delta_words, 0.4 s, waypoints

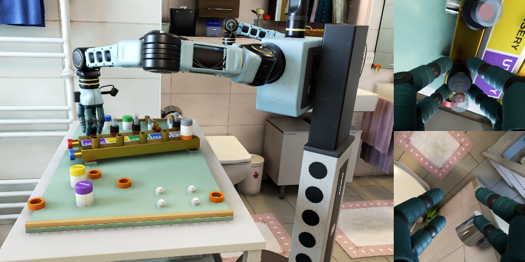R 152 244 1655, 0 100 0, -57 0 -82, 34, tips 18 -25 131, 19 25 131, -19 25 131, -19 -24 131. L -321 348 1053, 0 100 0, 58 0 -82, 14, tips 18 15 131, 19 -15 131, -19 -16 132, -19 15 131. Base. Camera 432, 1 31 95, 100 -4 0

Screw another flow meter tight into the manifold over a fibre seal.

R right 0 close 1t500500500i500500500m500500500r500500500 L right 0 cw 1 close 11t500493500i500505500m500508500r500496500
